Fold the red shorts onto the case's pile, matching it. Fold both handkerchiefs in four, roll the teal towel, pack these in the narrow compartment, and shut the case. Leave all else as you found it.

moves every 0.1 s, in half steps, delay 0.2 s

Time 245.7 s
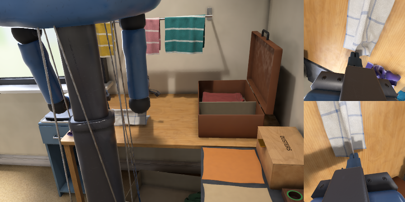C523 R476670624496595531509469595002e477616526 L416670630510595530491531405002e379615539

R505518525504500499500 L503520526503500500500
R504520523 L502520524503500500500
R505520525 L504518523
R505520525502500499500 L504520523503500500500
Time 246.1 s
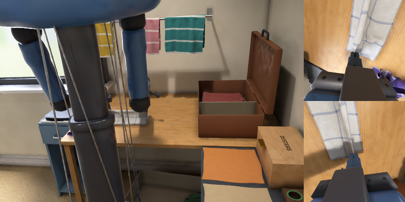C523 R476674630496594533509467594002e477617531 L417674636510594532491533406002e380614543

R504520523 L504520523
R504520520 L503522519
R503522516 L503522519
R503524516 L502524514
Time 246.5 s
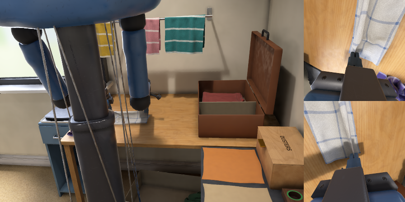C523 R477679635497594533509467594002e477617536 L418679641510594533490534406002e382612548

R503526510 L502524512
R502524506 L499524506
R501514502 L500514503
R500504500 L500504500
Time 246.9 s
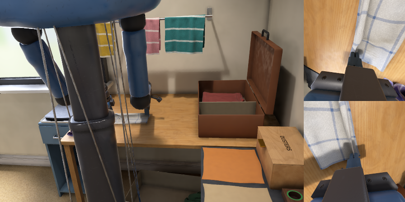C523 R478685638497594533509467594002e477617539 L418685643510594533490534406002e383611552

hold
hold
hold
hold
R502500499
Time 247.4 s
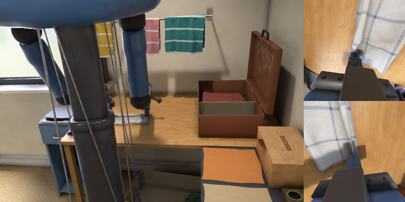C523 R478685638497594533509467594002e477617539 L418685643510594533490534406002e383611552

hold
R502500499
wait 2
L496500501
L493500501
L490500500
R500500500500500500510 L490500500500500500510
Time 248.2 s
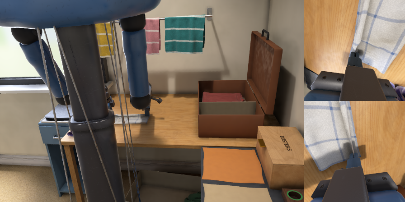C523 R478685638497594534509467594002e477617539 L418685644510594533490534406002e383611552

R502500499500500500508 L493498501500498500508
L496498501
R502498499
R500498500500500500510 L500500500500500500509
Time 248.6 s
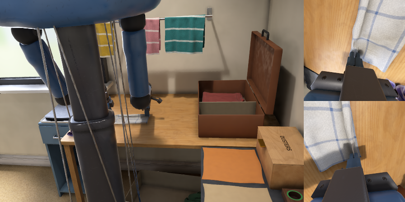C523 R478686637496594533509467594010e477617539 L416685644510594533491534406011e383611552

hold
L500498500
R500498500
hold
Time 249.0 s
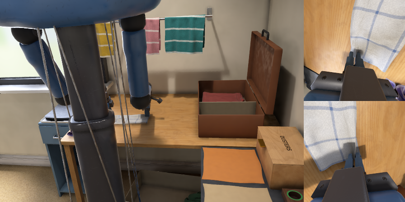C523 R478685637496594533509467594015e477617539 L416685644510594533491534406019e383611552

hold
R500500500502500499507 L500500500500500500507
R500498500 L500498500
R500498500500500500507 L500496500500500500506
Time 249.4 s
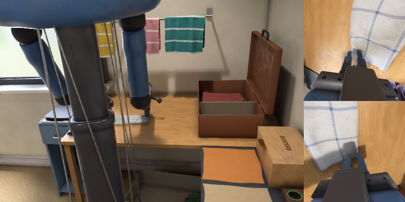C523 R478685638497594534509467594027e477617539 L416685644510594533491534406027e383611552

R500496500
R500496500500500500506 L500498500500500500507
hold
R500496500 L500496500
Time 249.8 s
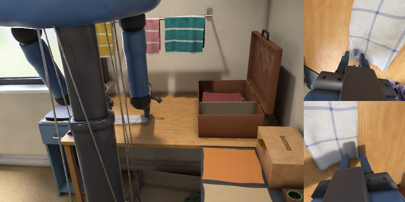C523 R478685638497594534509467594040e477617539 L416685644510594533491534406040e383611552

R500488500 L502488499
R500480500 L502478499
R500476500 L500474500
R500474497 L499476498
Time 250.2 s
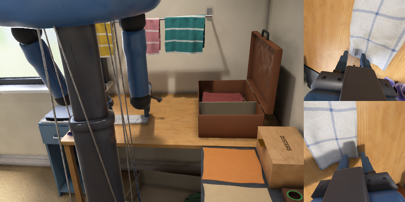C523 R478682638497594534509466594040e477617538 L416682644510594533491534406040e383611551

R505470493 L498470494
R512464490 L498464491
R514460486 L498460488
R514462486 L498462488
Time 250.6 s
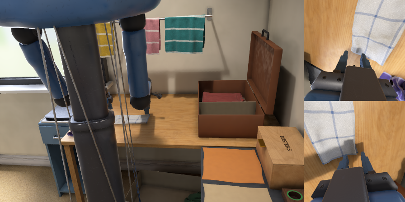C523 R479676636497594534509466594040e477617537 L416675643510594533491534406040e382612549

R509478492 L499478493
R503494497
hold
hold
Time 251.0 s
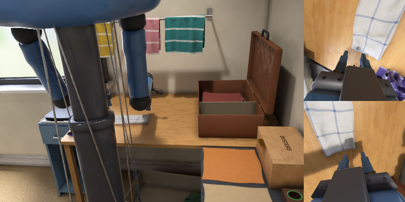C523 R481670634497594534509466594040e477617535 L416670641510594533491534406040e381613547

hold
hold
R507492486498500501500 L507500496497486500500
R515486472497500503500 L516502494493472498500
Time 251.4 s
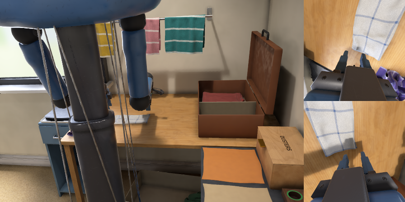C523 R481671634497594534509466594040e477617535 L416670641510594533491534406040e381613547

R519486466497500503500 L521502493492468496500
R519488466496500501500 L521502493493468495500
R517488468494500502500 L521502493493466495500
R517486468494500502497 L519504492492466496503
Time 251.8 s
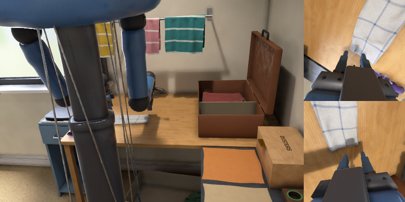C523 R485668628495595532509469595040e476617530 L420671640505595530514529405040e384611550

R517486468497500503500 L518504493492468496500
R517486468497498503500 L521502493492468496500
R517486468496498501500 L521502493492466496500
R519486469496500501500 L521502493495466497500
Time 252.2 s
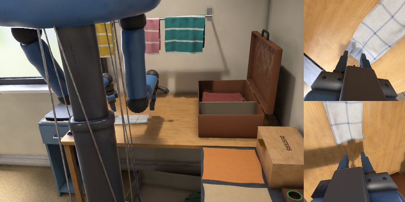C523 R489665621493596528509472596037e474616526 L424672638501597524538522410043e387610553

R519488466496500501500 L519504492493468495500
R516488469496500501500 L519502492492468496500
R509492482 L521502493492466496500
R503498495498500501500 L522504492492468496500
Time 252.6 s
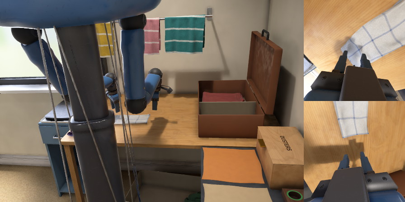C523 R493662614492596526509475596037e472616523 L429672637498598519561516422043e391608556

L522502492493468495500
L521502493493466495500
L521502493492466496500
L521504491492468496503
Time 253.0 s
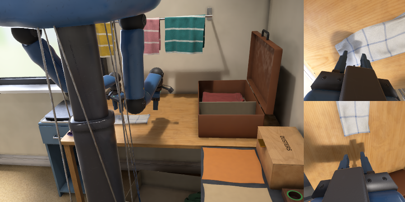C523 R493662613492596525509476597037e472616524 L433673636497599513579510440043e394605560

L521502491493468495500
L519502492493468495500
L522502495492468496500
L522504492492468496500
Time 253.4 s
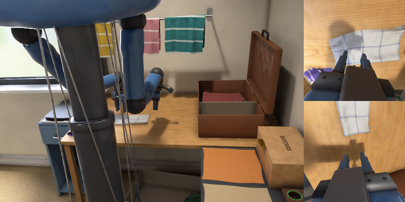C523 R493662613492596525509476597037e472616524 L438674634498600507592505461044e397603563

L521506493495470497500
L521510493495474497500
L517516496495482497500
L515522496496490498500
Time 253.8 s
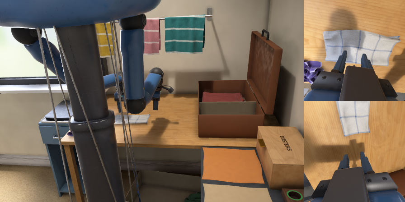C523 R493662613492596525509476597037e472616524 L443676632499600501598501483046e401599566

L510526497
L509526498
L506526498
L504522499
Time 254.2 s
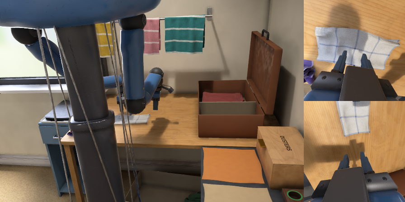C523 R493662613492596525509476597037e472616524 L445681632500600499599500487046e403596569

L500518500
L500514500
L500508500
hold
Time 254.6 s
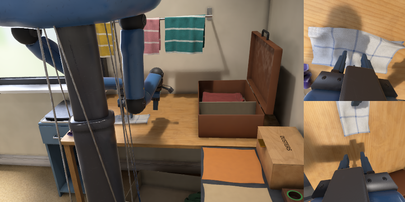C523 R493662613492596525509476597037e472616524 L446686632500600499599500487046e405594572

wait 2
L500502500
L500504500
hold
L500502500
